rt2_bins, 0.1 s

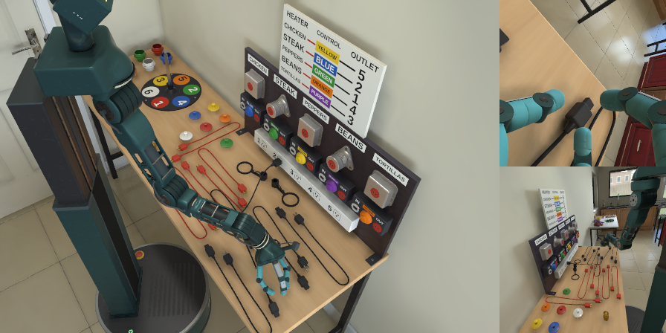R 522 -343 65, 24 -74 -63, -73 -57 38, 39, tips 0 -28 152, 24 14 152, -24 14 152. Base. Camera 362 -954 1308, 6 68 -73, 100 -8 1

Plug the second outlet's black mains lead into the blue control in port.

0 124 122 124 128 128 126 188 128 128 128 128 128 128 128 128 128 128 128 128
